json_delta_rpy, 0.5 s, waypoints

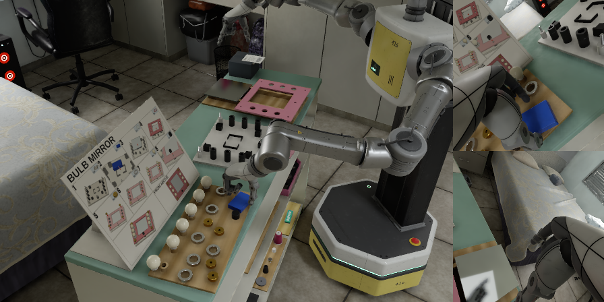R 593 -354 1050, 0 0 -100, 100 -9 0, 73, tips 9 -10 133, 16 112 134, 6 47 80, -11 44 71. L 778 333 860, 0 0 -100, -69 72 0, 39, tips 12 -12 134, 17 -87 136, 7 -47 81, -11 -44 72. Base. Camera 1080 1280 1740, -22 -78 -59, -96 27 -1

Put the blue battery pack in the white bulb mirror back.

{"right": {"position": {"x": -0.1, "y": 0.1, "z": 0.1}, "thumb": {"thumb_x": 0.0, "thumb_y": 0.2, "thumb_z": 0.1}, "index": {"index_x": 0.4, "index_y": 0.3, "index_z": 0.5}, "middle": {"middle_x": -0.1, "middle_y": -0.2, "middle_z": 0.7}, "ring": {"ring_x": -0.2, "ring_y": 0.2, "ring_z": 0.2}}, "left": {"position": {"x": -0.1, "y": 0.4, "z": -16.0}, "grip": 0.30, "thumb": {"thumb_x": 0.2, "thumb_y": -3.5, "thumb_z": 0.0}, "index": {"index_x": -0.7, "index_y": 10.2, "index_z": 0.0}, "middle": {"middle_x": -0.1, "middle_y": 0.0, "middle_z": -0.7}, "ring": {"ring_x": 0.0, "ring_y": -0.1, "ring_z": 0.4}}, "base": {"forward": 0.1, "left": 0.1, "turn_left": 0.0}}
